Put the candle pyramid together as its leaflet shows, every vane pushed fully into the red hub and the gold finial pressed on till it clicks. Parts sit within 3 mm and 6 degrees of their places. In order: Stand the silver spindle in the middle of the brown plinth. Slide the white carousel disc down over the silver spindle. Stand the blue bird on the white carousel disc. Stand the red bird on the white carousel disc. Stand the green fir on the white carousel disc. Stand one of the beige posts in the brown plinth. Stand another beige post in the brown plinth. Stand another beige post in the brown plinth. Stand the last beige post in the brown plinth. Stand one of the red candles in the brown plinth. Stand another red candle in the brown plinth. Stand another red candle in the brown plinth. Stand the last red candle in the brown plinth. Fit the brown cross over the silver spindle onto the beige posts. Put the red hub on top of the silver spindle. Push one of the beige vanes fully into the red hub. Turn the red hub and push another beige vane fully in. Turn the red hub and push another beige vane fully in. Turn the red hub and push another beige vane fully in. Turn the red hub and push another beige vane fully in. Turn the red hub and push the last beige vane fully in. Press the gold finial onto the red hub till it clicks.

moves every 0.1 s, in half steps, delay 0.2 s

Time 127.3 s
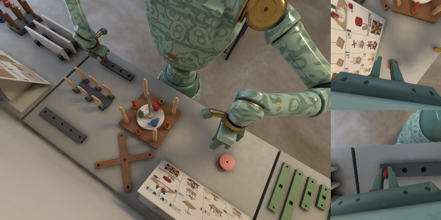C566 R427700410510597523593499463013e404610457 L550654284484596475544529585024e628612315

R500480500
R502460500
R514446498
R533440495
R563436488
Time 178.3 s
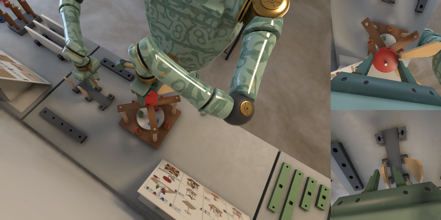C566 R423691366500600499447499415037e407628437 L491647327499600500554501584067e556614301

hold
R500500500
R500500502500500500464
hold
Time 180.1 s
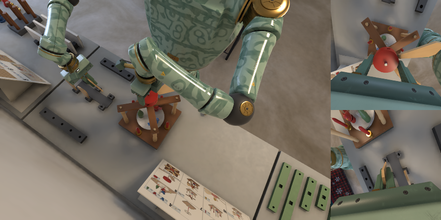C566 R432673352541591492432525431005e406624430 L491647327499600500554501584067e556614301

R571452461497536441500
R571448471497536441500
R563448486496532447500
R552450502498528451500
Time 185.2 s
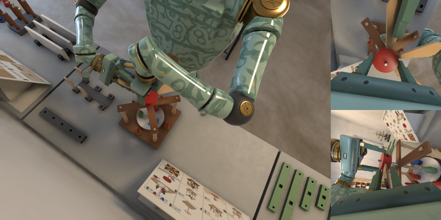C566 R477646337583517447461585465025e418644437 L491647327499600500554501584067e556614301

R457490528
R437486541
R428496545499494508500 L500500500500508500500
R429516541497486522500 L500500500500524500500
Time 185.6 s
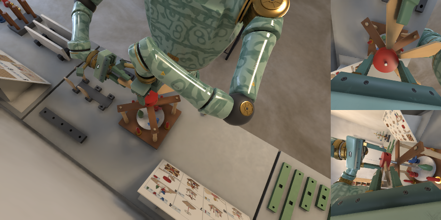C566 R471644341583517447460585465025e416641441 L491647327499600500554501584067e556614301

R430534532496478536500 L502500500500542500500e500502500
R430544519495472548500 L502500500500558500500e502498498
R425544515495468556512 L500500500500566500500
R421538512495466558500 L500500500500568500500e500502502
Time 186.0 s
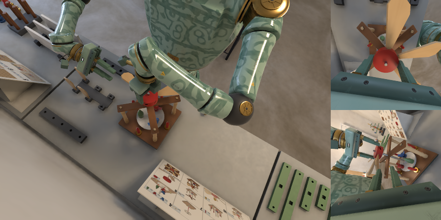C566 R455649349584532456449575458025e411634446 L492647327499600500571501570067e556615301

R415532511495466560500 L502500500500568500500e502496498
R413528513495466560500 L502500500500568502500e503494496
R413528513495468560500 L502500500500560502500
R413532511495466560500 L500500502500546500500
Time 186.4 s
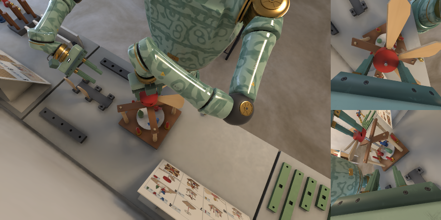C566 R438657351572564473435548441037e407627439 L492647327499600501597500526067e556614301

R414538509493466560500 L500500502500530500500e498500502
R420546508493466560500
R437554504496472554500
R460560500498480540500 L502500500500500500500
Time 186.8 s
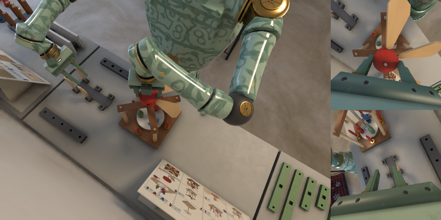C566 R422663353548586482436520425037e405623435 L492647327499600501600501497067e556615301

R480552497498486526500
R492528497
R500510498
hold
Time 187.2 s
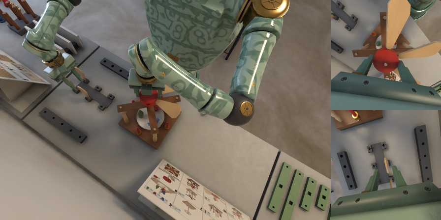C566 R412676353523596485447500415037e407627434 L492647327499600501600501496067e556614301

hold
hold
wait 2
R502516498
R505534495
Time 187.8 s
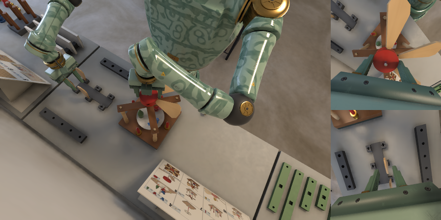C566 R412676353523596485447499415037e407627433 L492647327499600501600501496067e556614301

R509546493500500502500
R511550494
R511548494
R511544496
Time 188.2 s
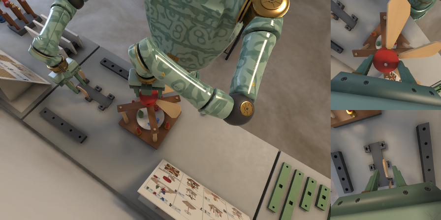C566 R413681352523596485447499415037e409630432 L492647327499600501600501496067e556614301

R509532495
R507522497
R502512498
hold
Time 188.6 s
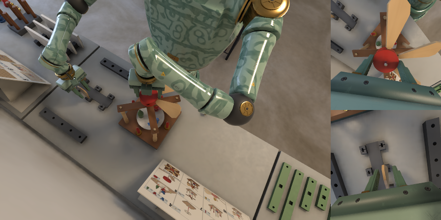C566 R415692351522596485447499415037e412635431 L492647327499600501600501496067e556614301

hold
R500498500500500500464
hold
hold
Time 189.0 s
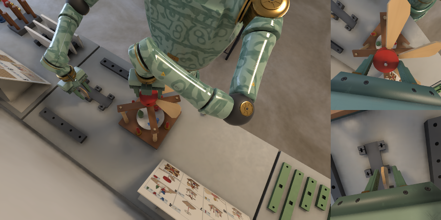C566 R415693350522596485447499415037e412636431 L492647327499600501600501496067e556614301

hold
hold
hold
R502480500
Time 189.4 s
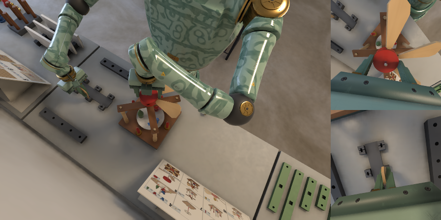C566 R415693350522596485447499415005e412636430 L492647327499600501600501496067e556614301

R502460500
R506446499499502496500
R514440498500508488500
R537436496498518471500
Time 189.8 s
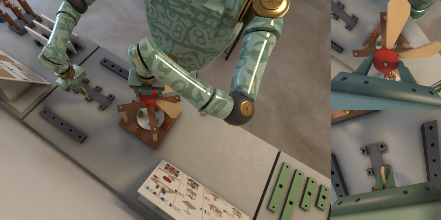C566 R415688351522596485447499415005e411634431 L492647327499600501600501496067e556614301

R560438493497526453500
R570446491498530445500
R571452489499532443500
R569458488497532443500
